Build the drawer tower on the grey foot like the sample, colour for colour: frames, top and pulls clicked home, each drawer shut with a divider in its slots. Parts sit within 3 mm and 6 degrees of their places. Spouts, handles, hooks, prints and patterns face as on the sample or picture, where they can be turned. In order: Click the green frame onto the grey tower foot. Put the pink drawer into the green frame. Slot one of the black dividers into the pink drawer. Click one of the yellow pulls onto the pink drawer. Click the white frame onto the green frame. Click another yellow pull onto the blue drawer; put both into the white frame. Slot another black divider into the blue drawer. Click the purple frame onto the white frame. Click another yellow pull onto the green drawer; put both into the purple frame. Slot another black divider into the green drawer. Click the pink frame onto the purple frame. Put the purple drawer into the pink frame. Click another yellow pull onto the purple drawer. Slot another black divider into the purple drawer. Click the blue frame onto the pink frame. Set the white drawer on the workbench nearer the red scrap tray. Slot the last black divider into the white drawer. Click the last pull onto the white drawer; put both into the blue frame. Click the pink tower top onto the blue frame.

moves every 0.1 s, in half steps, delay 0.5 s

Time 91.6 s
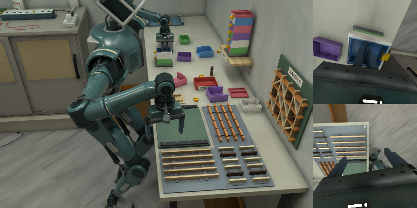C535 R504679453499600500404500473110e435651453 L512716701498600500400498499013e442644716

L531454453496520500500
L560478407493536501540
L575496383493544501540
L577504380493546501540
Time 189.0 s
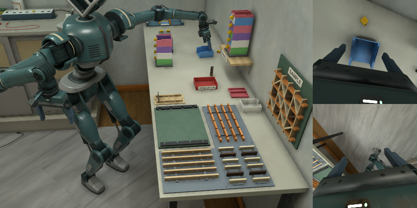C535 R400679476500600500402500518110e338650506 L589721733526597504515500401108e502657719

L500522500
L500514500
L500508500
hold
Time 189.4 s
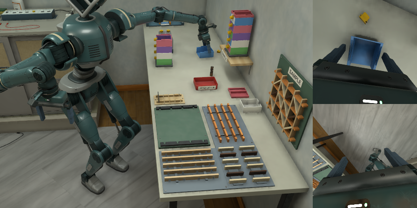C535 R400679476500600500402500518110e338650506 L589728733525597505515501401108e503659718

hold
L500500500502500501478
hold
L500500500500500500500
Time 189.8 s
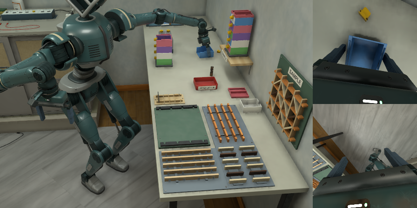C535 R400679476500600500402500518110e338650506 L589732733525597504515500401108e504661717

hold
hold
hold
L500500500500500500493
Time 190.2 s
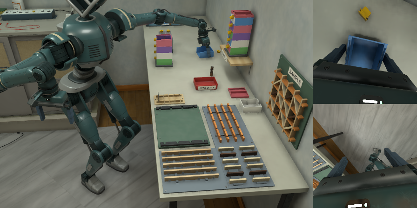C535 R400679476500600500402500518110e338650506 L589732733524597505515501401103e504661717

L500500500500500500504
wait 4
L498484499
L491464495
L472436490
L450416478498502499500
L431408473498504499500
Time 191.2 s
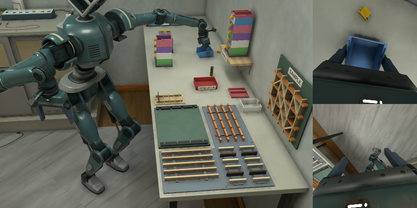C535 R400679476500600500402500518110e338650506 L589733733524597505515501401091e504661716

L420410467500506500500e417440554
L415414464499506502500
L414416462
L414418462499504502500
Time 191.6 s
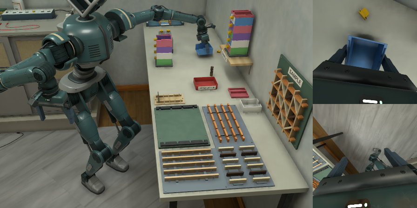C535 R400679476500600500402499518110e338650506 L584721730525597505515501401091e497653724

L411420462499506502500
L408422460497506501500
L408424460497506501500
L406426460499506502500e426482511
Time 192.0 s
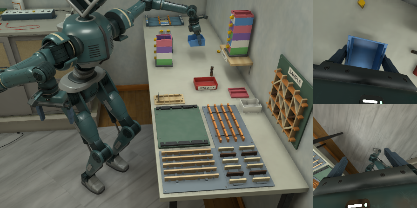C535 R400679476500600500402499518110e338650506 L569705724525597504512501401091e484644732

L406428460499506502500
L402434458499506502500
L399446456499506502500
L401476457499506502500
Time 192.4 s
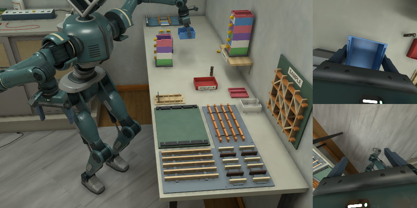C535 R400679476500600500402499518110e338650506 L548687715525597503508501400091e463633738

L411506462e436522502
L443528475e465540506
L475536487497502501500e484532505
L496530495e496516503
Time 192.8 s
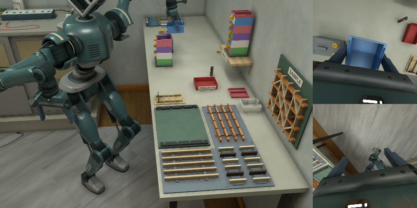C535 R400679476500600500402499518110e338650506 L528673707525597502504501400091e448631739

L498520499
hold
hold
hold
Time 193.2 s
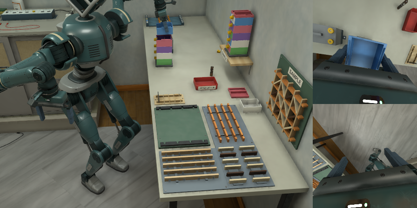C535 R400679476500600500402499518110e338650506 L515677701525597501502500400091e439636740

hold
hold
L500504500503500504490
L501508498503500506500
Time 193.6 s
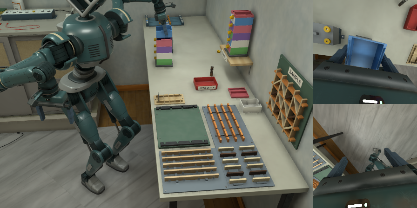C535 R400679476500600500402500518110e338650506 L515680701525597500502500400091e438637740

L503510499
L500510500
L500510500
L500512500
L500514500
L500514500
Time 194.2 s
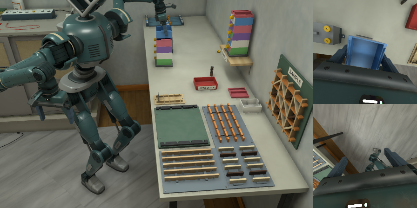C535 R400679476500600500402499518110e338650506 L515681701522598502502501400091e440636740

L502516501
L502518501
L502524501
L504530502
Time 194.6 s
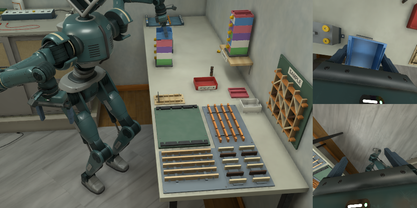C535 R400679476500600500402500518110e338650506 L515683701522598502502501400091e440636740

hold
hold
hold
hold
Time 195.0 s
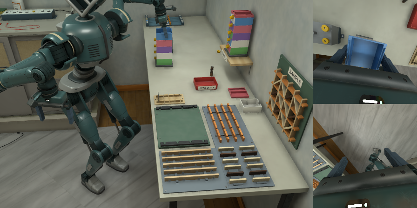C535 R400679476500600501402500518110e338650506 L515684701522597502502501400091e440636740

hold
hold
hold
hold
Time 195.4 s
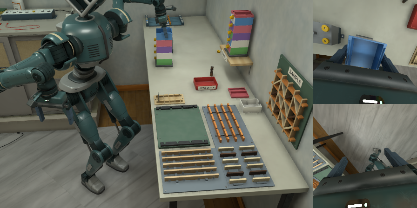C535 R400679476500600501402500518110e338650507 L515684701522597502502501400091e440636740

hold
hold
L504536502
L504540502
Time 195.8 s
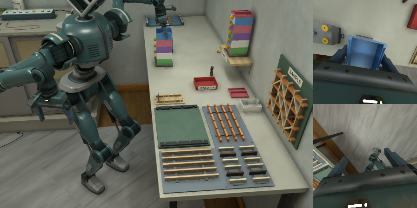C535 R400679476500600501402500518110e338650507 L515684701522597502502501400091e440636740

hold
hold
hold
L502522501
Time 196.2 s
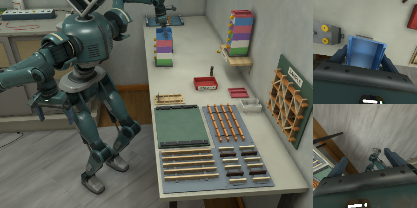C535 R400679476500600501402500518110e338650506 L515684701522597502502501400091e440636740

L500506500
L499500502
L499496502
hold
hold
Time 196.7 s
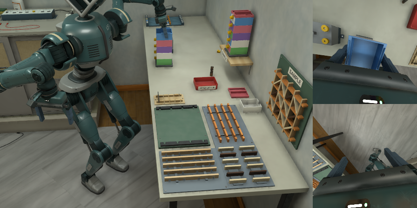C535 R400679476500600501402500518110e338650506 L515684701523597502502501400091e440636740

L500496500
hold
hold
L497500501
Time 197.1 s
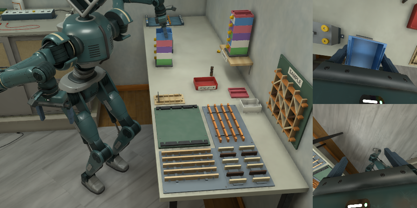C535 R400679476500600500402499518110e338650506 L515684701523597501502501400091e439636740

L498502499
L498504499
L500506500501500503512
hold
hold
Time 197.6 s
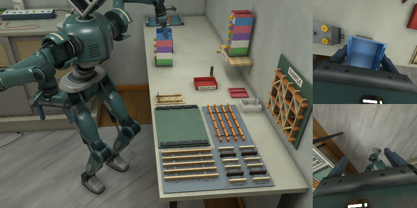C535 R401679476500600500402500518110e338650506 L515684701523597501501501400091e439636740

hold
hold
hold
L500486500e502504501
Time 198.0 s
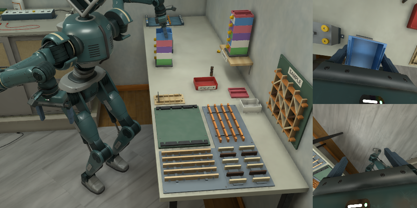C535 R400679476500600500402500518110e338650506 L515685701523597502501501400096e439636740

L500470500e504506502
L500446500
L505434496500502500500
L532450469499514497500
L565476441499528497500
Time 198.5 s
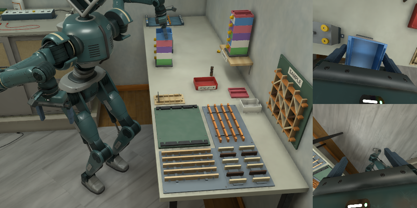C535 R400679476500600500402500518110e338650506 L515685701522598502502502400103e440636740

L581500427499534497500
L576510429499532497460
L559510443499524497460
L540506462499516497460
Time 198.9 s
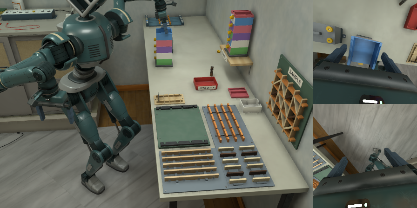C535 R400679476500600500402500518110e338650506 L516673700522597501500501400103e445635740

L519504481499510497460
L505500494499504497460
L500500500500500500460
L500500500500500500460
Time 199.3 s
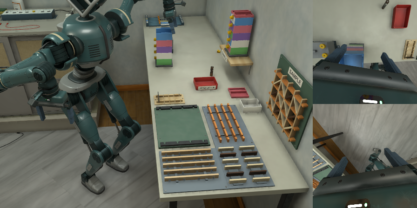C535 R401679476500600500402499518110e338650506 L530673687523597496480501402102e462635739

L500500500500500500462
hold
hold
hold
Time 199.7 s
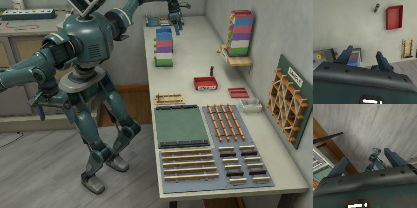C535 R400679476500600500402500518110e338650506 L535674682524597494472501404066e470637737

hold
hold
B501504494
B504510483
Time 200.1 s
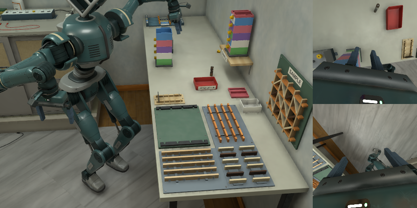C535 R400679476500600500402500518110e338650506 L535674682524597494472501404030e470637737

B507518470
B509524459
B511530451
B513533446
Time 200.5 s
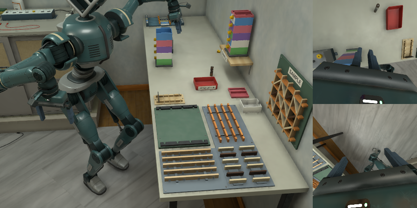C535 R400679476500600500402500519110e338650507 L535673682524597494472501404019e471637737

B514534444
B514533445
B512530448
B510526455
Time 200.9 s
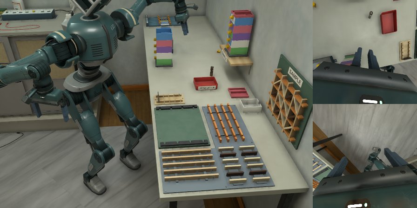C535 R392679483500600500404500529110e333650520 L549674673523597491461501408019e491637734

B508521465
B506514477
B503506489
hold
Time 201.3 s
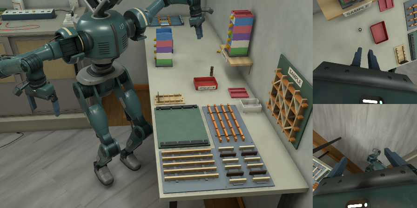C535 R384679493500600500409500542110e331650535 L566674658522597488449501414019e513637729

hold
hold
hold
hold
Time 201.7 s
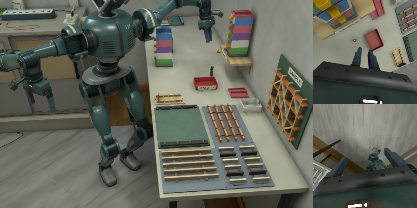C535 R379679500500600500414500551110e330650550 L576674647520597486441501419019e533637721

L500500500
hold
hold
L507508486500504500493
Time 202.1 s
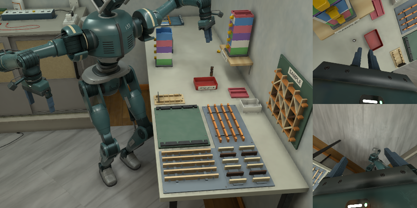C535 R379679499500600501414500551110e330650549 L576674647521597486441501419019e533637721

L517520468498512499500
L533538441498522499500
L546554418497530496500
L553564404497534496500
L555566400497536496500
L557564397495536497500
L555566396495536497500
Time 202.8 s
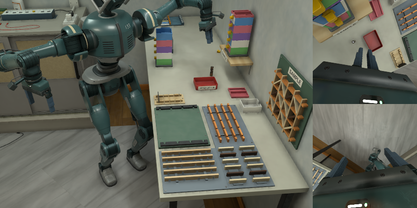C535 R379679500500600500414500551110e330650549 L578676643520597484437501423012e538639717

L557566397495538497500
L557566397496538495500
L557564397496536495500
L556564398495536497500e523548388
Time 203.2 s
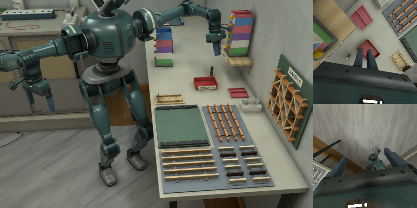C535 R379679500500600500414500551110e330650549 L587688626517596479422501438012e550646706

L554562402496536498500e514538383
L551556407496534495500e506530381
L537544429497526496500e499520402
L526528455496516498500
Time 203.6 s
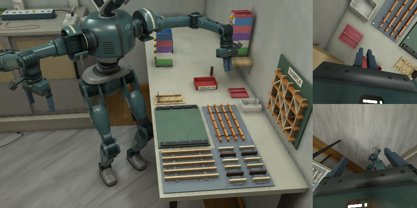C535 R379679500500600500414500551110e330650549 L599702605511595472408499461012e560660686

L516514479
L506508492
L503504499501500498500
hold
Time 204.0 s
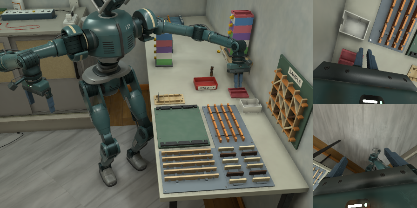C535 R379679499500600500414500551110e330650549 L611716582503594467401499488012e563670657

hold
hold
L497502492500502500500
L495508484
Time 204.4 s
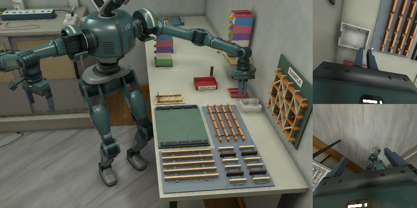C535 R379679500500600500414500551110e330650549 L613719578502594465400499493012e562670653

L493514478502502501500
L496520478502502501500
L498528478
L499534481
L499536486
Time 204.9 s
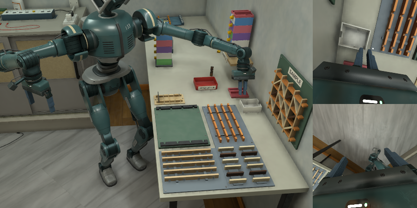C535 R379679500500600500414500551110e330650549 L613720578502594466400500494012e562670652

L499534488
L501526489
L501520494
L500512496
